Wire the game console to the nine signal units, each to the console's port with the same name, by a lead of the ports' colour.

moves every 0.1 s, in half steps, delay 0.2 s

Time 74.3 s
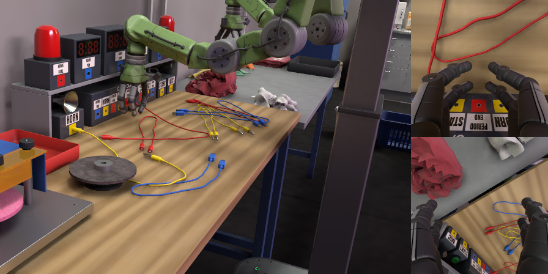C519 R535571729500600500562500421126t518426647i518574647m482574647r482426647e581535673 L454608613498600501463500407027t518521646i518479647m482481647r482519647e524553577

L517484493
L530472487
L534468487
L531472489t500499500i500501500
L517484493
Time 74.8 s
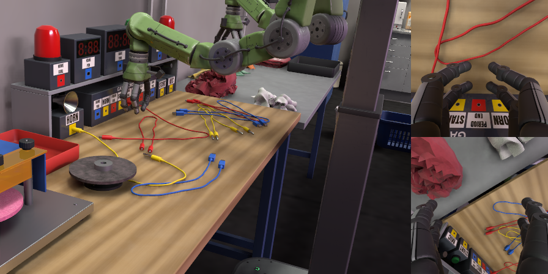C519 R535571729500600500562500421126t518426647i518574647m482574647r482426647e581535673 L458604612497600501463500407025t518520646i518479647m482481647r482519647e528553575

L505494497
hold
hold
L497488479
L491478454500498500500
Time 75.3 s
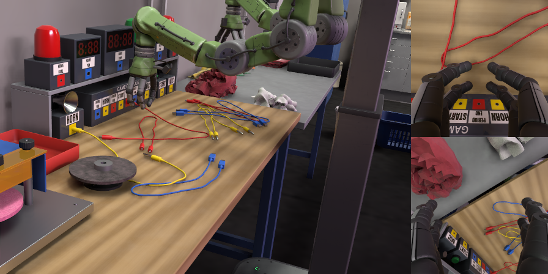C519 R535571729500600500562500421126t518426647i518574647m482574647r482426647e581535673 L461601611497600501463500407023t518520646i518480647m482481647r482519647e530553575

L483480420501482497500
L474488392501468497500
L469500377500460496500
L469510377498458497500
L470524387498460497500
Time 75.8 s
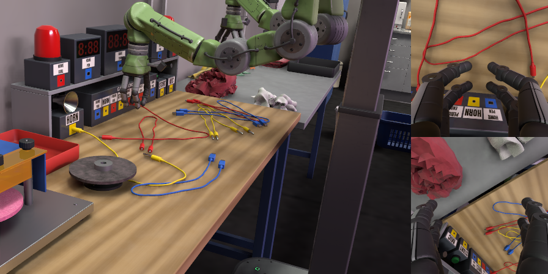C519 R535571729500600500562500421126t518426647i518574647m482574647r482426647e581535673 L456597592499600501479501402023t518519646i518480647m482481647r482519647e528552567

L475536403498466497500
L486540436499478498500
L494536471
L501520490
hold
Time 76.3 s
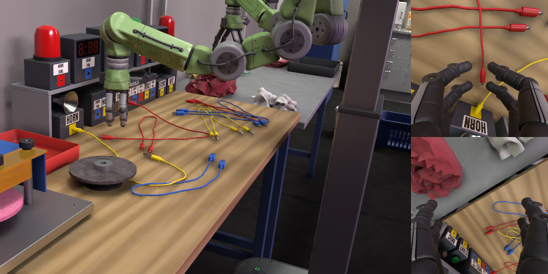C519 R535571729500600500562500421126t518426647i518574647m482574647r482426647e581535673 L449607567502600501508501400023t518519646i518480647m482481647r482519647e524554560

hold
L500498500
hold
L502502499
L504516500
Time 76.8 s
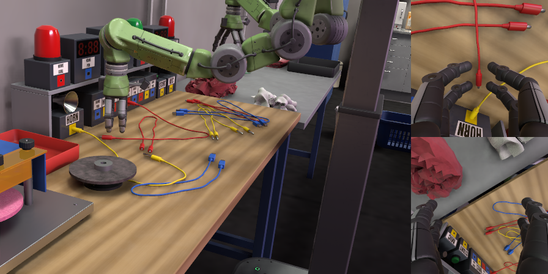C519 R535571729500600500562500421126t518426647i518574647m482574647r482426647e581535673 L449607567502600500508500400023t518519646i518480647m482481647r482519647e524555560

L507528500t500498500i500504500m500503500r500497500
L505528501t500496500i500506500m500505500r500495500
L504524502t500496500m500505500r500495500
L503520501t500496501i500506500m500505500r500495500
L503518498t500496501m500505500r500495500
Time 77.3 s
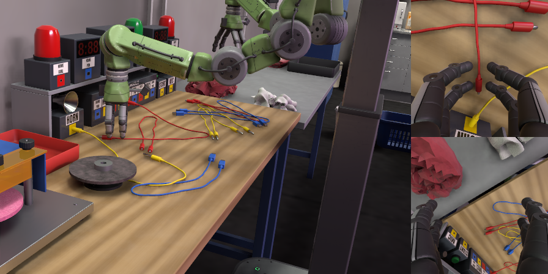C519 R535571729500600500562500421126t518426647i518574647m482574647r482426647e581535673 L449614568502600500508500400016t518516646i518485647m482484647r482516647e525557560

L502510499t500499500i500502500m500502500r500498500
L503510498t500496498i500506497m500507498r500494498
Lt500493496i500512494m500513494r500487494
Lt500489494i500517491m500519491r500481491
L503510498t500491496i500514493
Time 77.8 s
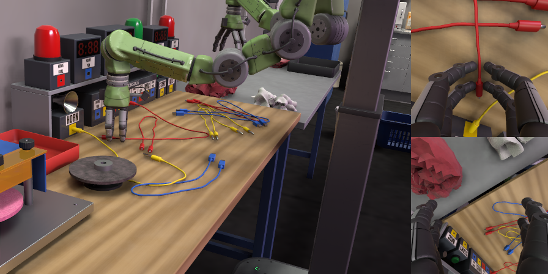C519 R535571729500600500562500421126t518426647i518574647m482574647r482426647e580535673 L449615568501600500508500400006t518512646i518490646m482487646r482513646e525558560

L503506498i500512495r500482493
L503488498
L504462495499502498500
L497426488499512498500i500512494
L495402480499524498500t500492497
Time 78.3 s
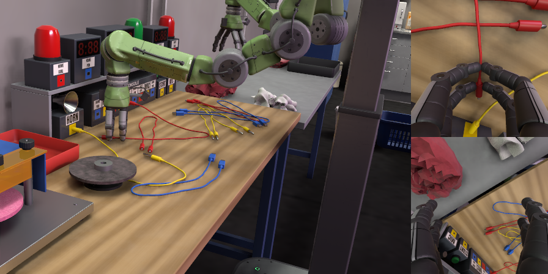C519 R535571729500600500562500421126t518426647i518574647m482574647r482426647e580535673 L449612567501600500507500400000t518509645i518495644m482489646r482511646e525557560

L490392467500530500500
L484396458502534499500m500518492
L472402449501536497500r500482492
L460412445499534498500i500513494
L444430449500528500500
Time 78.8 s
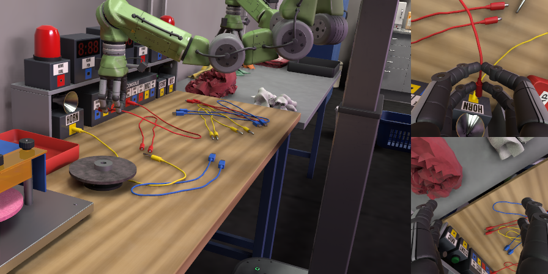C519 R535571729500600500562500421126t518426647i518574647m482574647r482426647e581535673 L445585558502600500480500402000t518509645i518495644m482488646r482511646e519542557

L434448463500522500500t500492496m500519492
L442470481
L459488497
L481498504499500503500
hold
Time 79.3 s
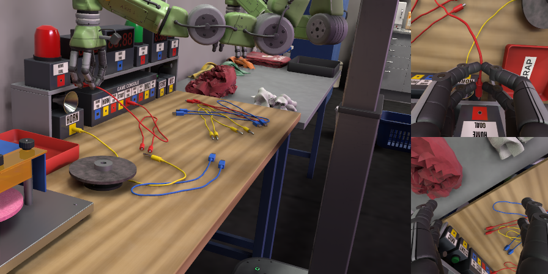C519 R535571729500600500562500421126t518426647i518574647m482574647r482426647e581535673 L431574550503600500464501407000t518509645i518495645m482489646r482511646e504529554

hold
Lt500491496
hold
hold
Lr500481492
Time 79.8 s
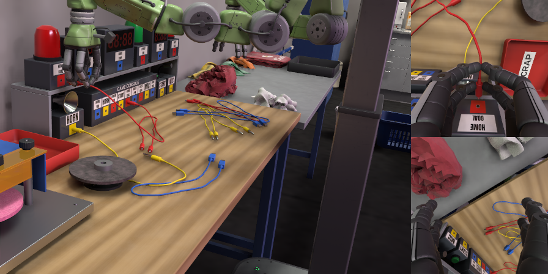C519 R535571729500600500562500421126t518426647i518574647m482574647r482426647e581535673 L429574551502600499464500407000t518509645i518495645m482489646r482511646e503529554

hold
L498498504501500502500
L488496507501500506500
L483496507501500506500
L485498506
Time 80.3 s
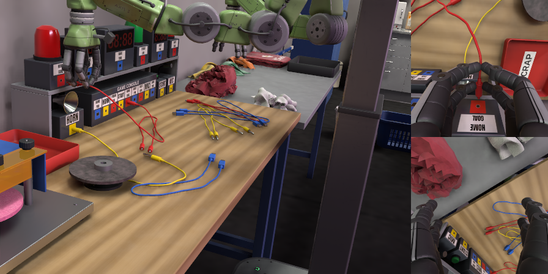C519 R535571729500600500562500421126t518426647i518574647m482574647r482426647e581535673 L428574551501600500464500407000t518509645i518495645m482489646r482511646e503530555

L490498506
L493498504
L497498502
L498498501
hold
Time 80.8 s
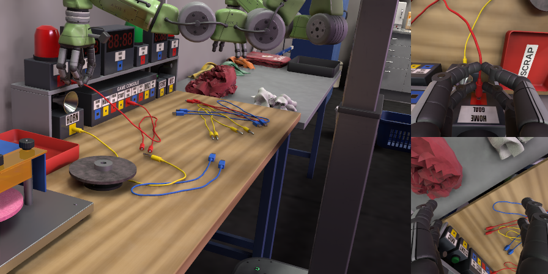C519 R535571729500600500562500421126t518426647i518574647m482574647r482426647e581535673 L425574553499600500464500407000t518509645i518495645m482489646r482511646e500529555

hold
L499498503
L497498502t500483492i500524486m500530484r500470484
L495498503t500474483i500535473m500542470r500458470
L493498504t500473482i500537471m500543468r500457468
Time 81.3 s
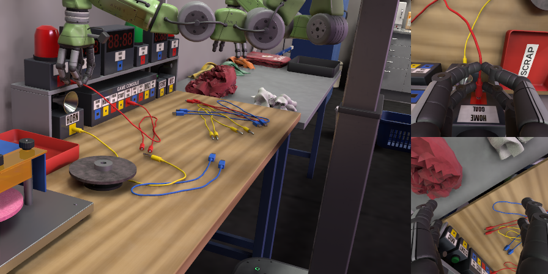C519 R535571729500600500562500421126t518426647i518574647m482574647r482426647e581535673 L424574553499600500464500407000t518509645i518495645m482489646r482511646e500529555

L489498504t500473482i500537471m500543468r500457468
L483496507
hold
hold
Li500535473
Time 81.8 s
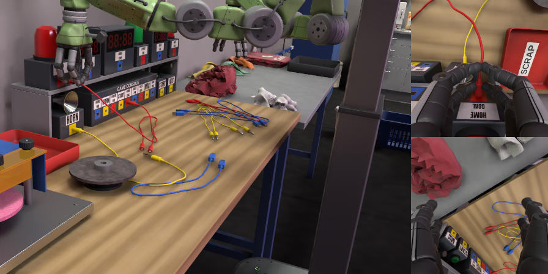C519 R535571729500600500562500421126t518426647i518574647m482574647r482426647e580535673 L423574554499600500464500407000t519508645i518497643m482489646r482510646e498528555

hold
hold
hold
hold
hold
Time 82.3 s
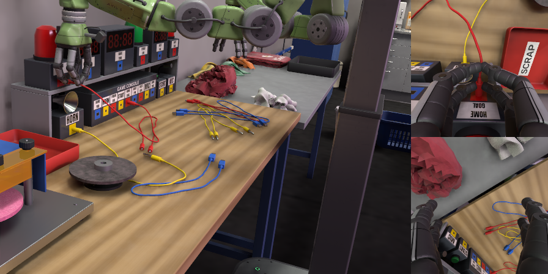C519 R535571729500600500562500421126t518426647i518574647m482574647r482426647e580535673 L423574554499600500464500407000t519507644i518497643m482490646r482510646e498528556

L503498501
L508498498
L508498498
Lt500474483m500542469r500458469
L504498500t500482489i500525483m500533479r500467479
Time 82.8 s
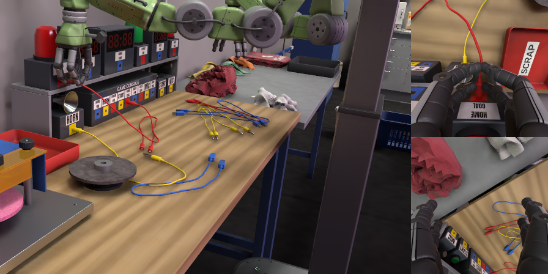C519 R535571729500600500561500421126t518426647i518574647m482574647r482426647e580535673 L423574554499600500464500407000t519507644i518497643m482490646r482511646e499529555

Lt500499498i500503497m500510494r500489494
L504496500t500511502i500485503m500493500r500507500
L508494498t500513502i500482503m500490500r500509500
L506496499t500510502i500482504m500490501r500509501
L504500500i500492502m500494501
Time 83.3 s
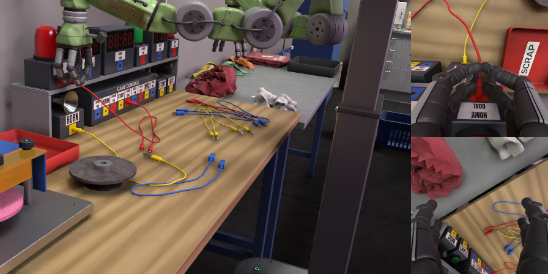C519 R535571729500600500561500421126t518426647i518574647m482574647r482426647e581535673 L423574554499600500464500407004t519512645i518492644m482487645r482513646e500529555

L503502501m500498501r500502501
hold
L500500500m500501500r500499500
L498498501
L502494499
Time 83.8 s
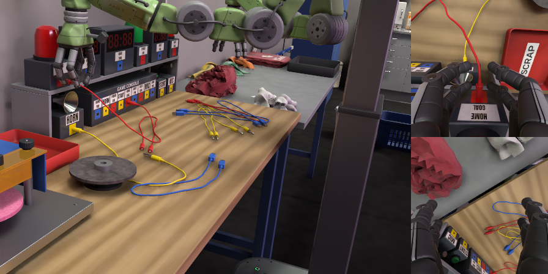C519 R535571729500600500562500421126t518426647i518574647m482574647r482426647e581535673 L424574553499600500464500407024t519520646i518480647m482480647r482520647e500529555

L510490497
L526486494
L543482493500496500500
L560490495500474500500
L573502498501448497500
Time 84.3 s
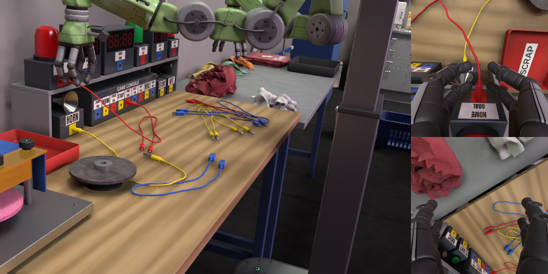C519 R535571729500600500562500421126t518426647i518574647m482574647r482426647e581535673 L426572553499600500464500407024t519520646i518480647m482480647r482520647e503529555

L575518505501432497500
L568528509501424497500
L563536512501422497500
L558542512501420497500
L557546513501420497500
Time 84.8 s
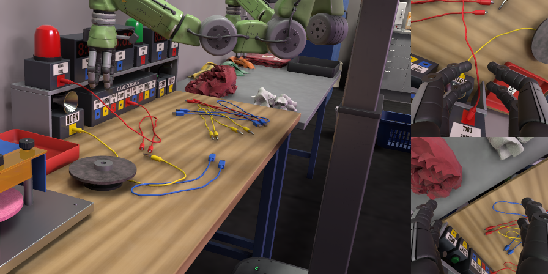C519 R535571729500600500562500421126t518426647i518574647m482574647r482426647e581535673 L444575553499600500518500402024t519520646i518480647m482480647r482520647e519541556

L555546514501422497500
L552550513502424496500
L549552513503424498500
L546554515502422499500
L543556514502424499500
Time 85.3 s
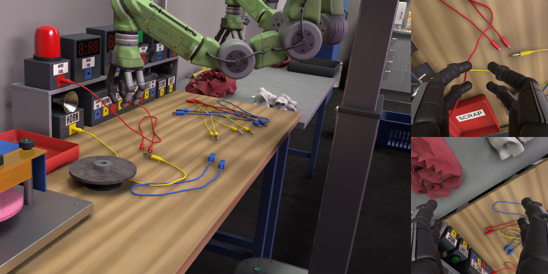C519 R535571729500600500562500421126t518426647i518574647m482574647r482426647e581535673 L459588557500600501579500439024t519520646i518480647m482480647r482520647e532555557

L538558513502428499500
L532556511502438499500
L523548507500462500500
L514538504
L507520500
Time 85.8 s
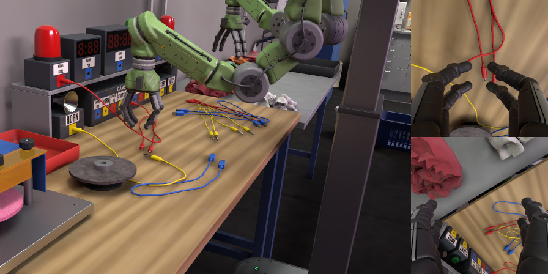C519 R535571729500600500562500421126t518426647i518574647m482574647r482426647e580535673 L469603560500600502600500498024t519520646i518480647m482480647r482520647e541569558

L504506500
L502500499
Le506462499
hold
hold
L498504489504496500500
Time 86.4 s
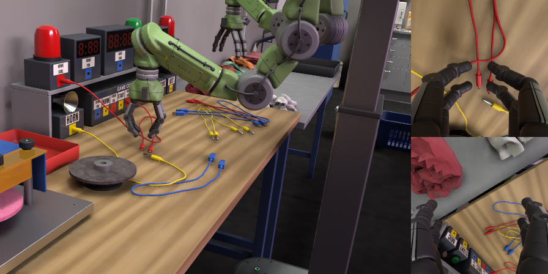C519 R535571729500600500562500421126t518426647i518574647m482574647r482426647e581535673 L470607561499600501600501500024t519520646i518480647m482480647r482520647e543571558

L498510480506492499500
L498516478507492500500
L498522480507494500500
L499524487504496500500
L501522495
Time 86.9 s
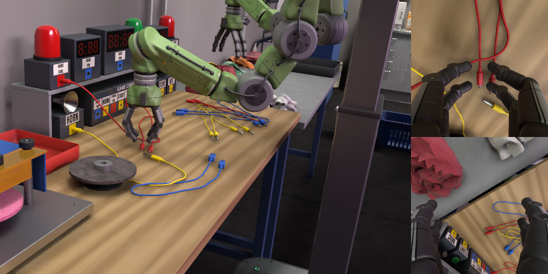C519 R535571729500600500562500421126t518426647i518574647m482574647r482426647e581535673 L469612556500600507600500506024t519520646i518480647m482480647r482520647e542572556

L505512497500498500500
L511506498t500498500i500504499m500503500r500498500
L509504499t500496500i500506499m500505500r500496500
L505508501r500496500
Lt500496500m500505500r500496500
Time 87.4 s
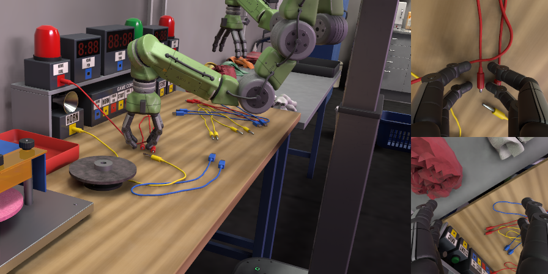C519 R535571729500600500562500421126t518426647i518574647m482574647r482426647e581535673 L469614556500600507600500507022t519518646i518480647m482482647r482516646e543573556

Lt500496500i500506500m500505500r500497501
L504504500t500496500
Lt500499500i500505499m500504499r500497499
Lt500494497i500513495m500511495r500489495
Lt500489495i500520492m500518492r500482492
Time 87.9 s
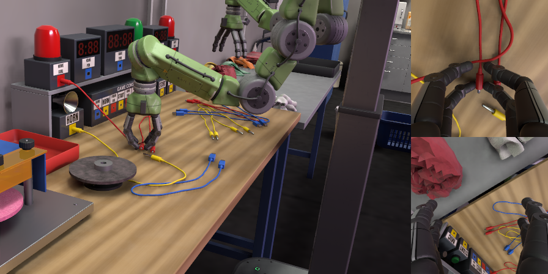C519 R535571729500600500562500421126t518426647i518574647m482574647r482426647e580535673 L469614556499600507600500507015t519513646i518482648m482487647r482513647e544573556

Lt500488495i500521491m500520491r500481491
Li500517493m500519492
L500500507
L495498512r500481492
L495498512
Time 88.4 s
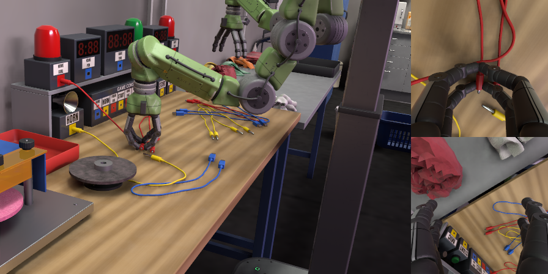C519 R535571729500600500562500421126t518426647i518574647m482574647r482426647e581535673 L469615556500600507600500507000t519505643i518493643m482488646r482512646e543573556

hold
Lm500519491
hold
hold
L503500498
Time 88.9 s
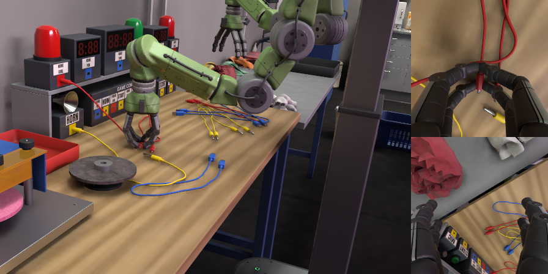C519 R535571729500600500562500421126t518426647i518574647m482574647r482426647e581535673 L468614558500600507600499507000t519505643i518493643m482488646r482512646e543573556

L497500506
L485500523
L476500535
L473498541i500510496
L473498541
L476500538
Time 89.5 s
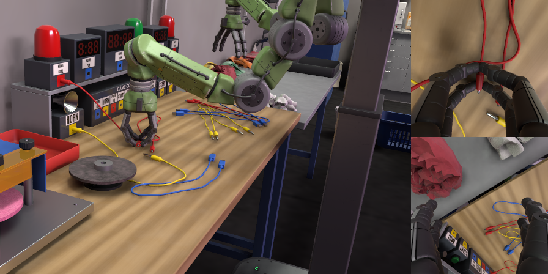C519 R535571729500600500562500421126t518426647i518574647m482574647r482426647e580535673 L465615563500600507600499507000t519505643i518494643m482488646r482512646e538572558

L480498528501500502500
L486498520
L494498510t500497499i500507497m500516493r500484493
Lt500505501i500498500m500505497r500495497
Lt500512503i500489503m500495500r500505500
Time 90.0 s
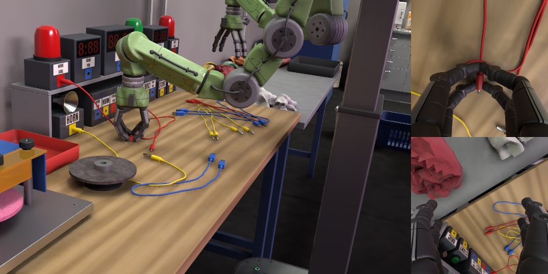C519 R535571729500600500562500421126t518426647i518574647m482574647r482426647e581535673 L459615572500600507600499507000t519505643i518494644m482488646r482512646e534571560

Lt500514503i500487503m500492500r500508500
Lt500513503i500486503m500492501r500508501
Lt500507501i500489501
Lt500501500i500492501m500498500r500502500
Li500494501
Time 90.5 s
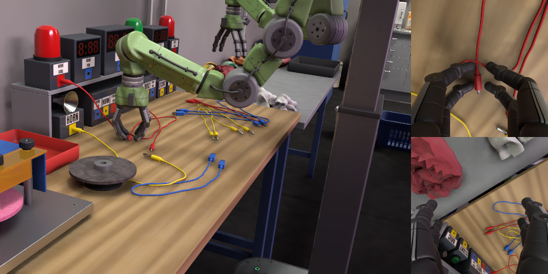C519 R535571729500600500562500421126t518426647i518574647m482574647r482426647e581535673 L459614572500600507600500507022t519520647i518482646m482481647r482519647e534571560

Li500497501
hold
Li500501500
Li500502500
L502496499i500503500
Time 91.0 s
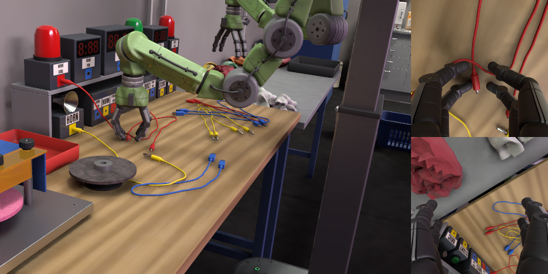C519 R535571729500600500562500421126t518426647i518574647m482574647r482426647e581535673 L459614572500600507600500507028t519520647i518476647m482480646r482520647e534571560

L502492499i500504499
L502484499498500501500
L502476499
L501472502496500500500i500501500
L501470502495500499500
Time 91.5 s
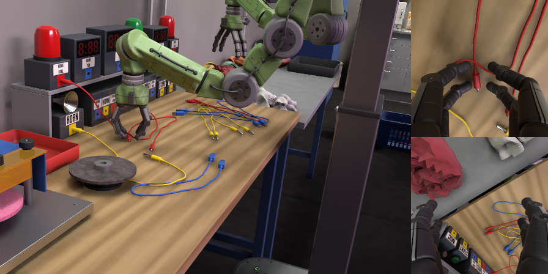C519 R535571729500600500562500421126t518426647i518574647m482574647r482426647e581535673 L459612572499600506600500507024t519520647i518480646m482480646r482520647e533570560

L502478499495500499500
L502490499495500499500
hold
hold
hold
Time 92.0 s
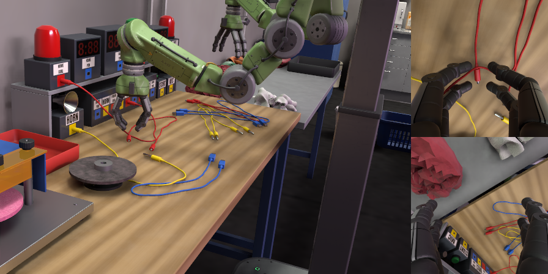C519 R535571729500600500562500421126t518426647i518574647m482574647r482426647e581535673 L459607572500600502600500507024t519520647i518480647m482480646r482520646e532568561

hold
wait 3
L496504514505496501500
L491510528511490503500
L492516533513488502500
L491520528513490502500
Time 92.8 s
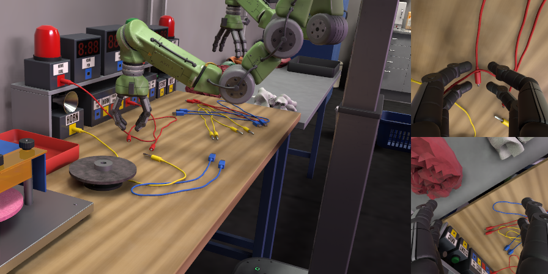C519 R535571729500600500562500421126t518426647i518574647m482574647r482426647e581535673 L458609576499600507599500512024t519520647i518480647m482480646r482520647e531569562

L495522519510494501500
L499522510505496501500
L501520502m500501500
L502516499
hold
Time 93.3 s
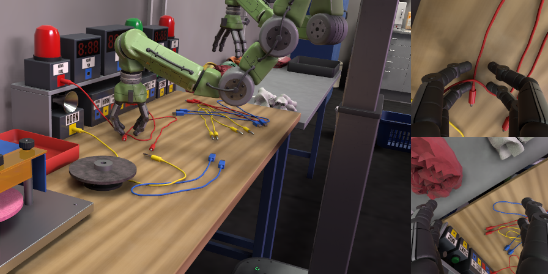C519 R535571729500600500562500421126t518426647i518574647m482574647r482426647e581535673 L456614580498599512599500516024t519520647i518480647m482480646r482520646e532570562

hold
L502508499t500495500i500505500m500504500r500496500
hold
Lt500495500i500505500
Lt500495500i500505500m500504501r500496501
